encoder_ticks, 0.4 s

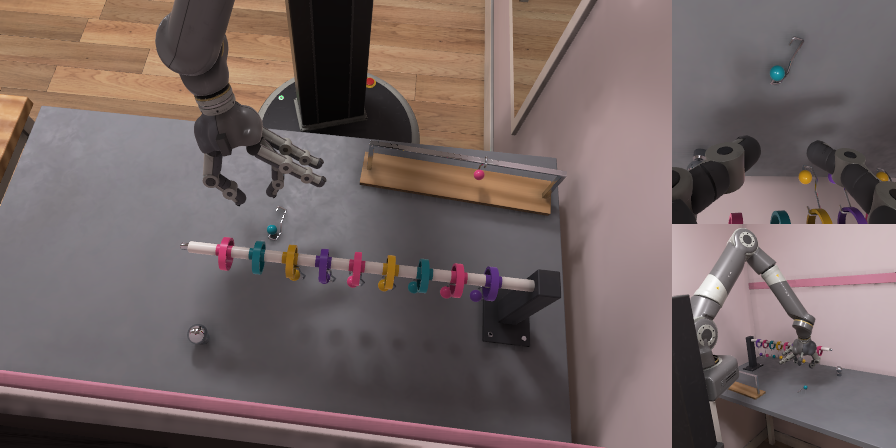R joints 16 38 -28 121 -82 -46 -8, 529 -259 958, 47 13 -87, 4 99 16, 38, tips 0 -32 176, 30 122 160, 0 30 178, -30 124 158. Torso joints 858. Base. Camera 957 -191 1784, -37 7 -92, 20 98 0
2235,2480,1729,3427,1117,1529,1959,38,0,-32,176,30,122,160,0,30,178,-30,124,158,858,0,0,2048

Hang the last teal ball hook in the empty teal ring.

2373,2569,1809,3449,1363,1361,1596,38,0,-32,176,30,125,156,0,30,178,-30,125,157,858,0,0,2048
